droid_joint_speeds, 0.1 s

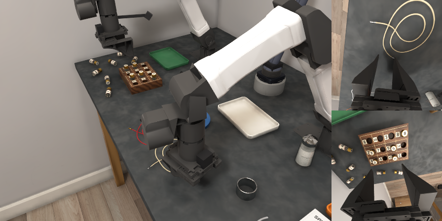R joints 0 26 71 84 89 2, 399 -297 127, -2 2 -100, 5 100 2, 75. L joints 9 31 86 64 89 113, 458 190 28, -3 -2 -100, -97 -24 4, 40. Camera 669 605 556, -32 -73 -60, -90 44 -6

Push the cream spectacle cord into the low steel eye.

[0.00, 0.00, 0.00, 0.00, 0.00, 0.00, 0.00, 0.04, 0.00, 0.08, -0.09, 0.00, 0.04, 0.47]
